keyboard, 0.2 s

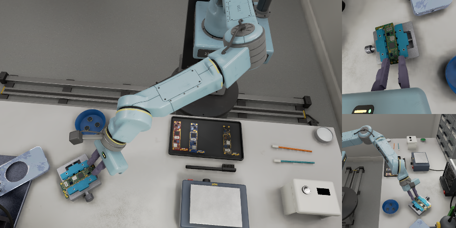R -186 642 223, -61 69 -38, -53 0 85, 21. Camera 676, 3 86 51, 100 -4 0

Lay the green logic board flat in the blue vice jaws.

> w1 z14
